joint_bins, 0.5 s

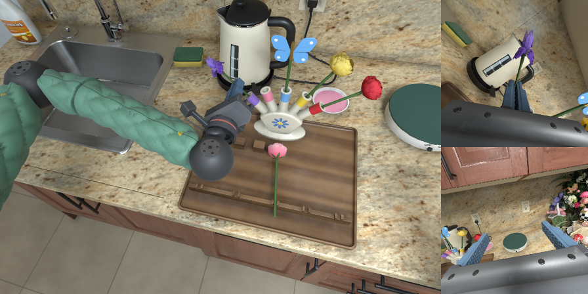R joints 28 46 39 138 -123 89 10, 537 -553 353, 100 2 -7, 3 -100 7, 110. L joints 88 26 -91 126 -1 -105 -46, 739 -32 154, 100 9 -2, 8 -72 69, 3. Torso joints 546. Camera 296 -197 631, 48 25 -84, 36 -93 -7

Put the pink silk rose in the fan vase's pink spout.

128 128 128 128 128 128 128 255 128 128 128 130 128 128 128 47 128
